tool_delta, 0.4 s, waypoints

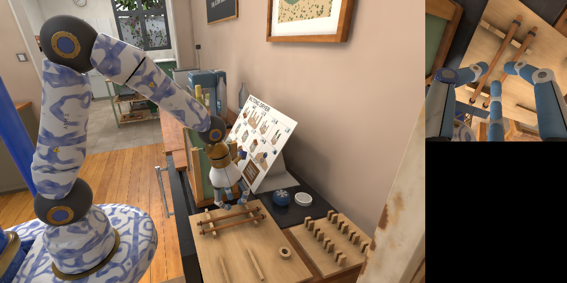R 32 456 515, 19 98 6, 26 1 -96, 26, tips 0 -21 147, 18 11 147, -18 10 146. Base. Camera 539, -3 44 90, 100 6 0

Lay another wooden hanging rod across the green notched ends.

R482505535499479501496t500503500i498498500m502499500 B500500500
